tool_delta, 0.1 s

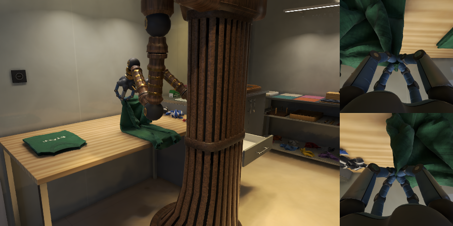R -194 297 1836, -37 86 36, -93 -36 -9, 5, tips 0 -14 174, 12 1 170, 2 10 172, -10 -3 172. L -338 277 1691, -37 86 36, -6 36 -93, 9, tips 0 15 174, 13 1 172, 1 -13 172, -13 1 172. Base. Camera 1319, 0 22 98, 100 0 0

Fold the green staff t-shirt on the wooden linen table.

R505495480496497500495t500521485i474499481m497470477r530503476 L506505479504496500491t500480486i472499478m500529478r530499477 B500500500
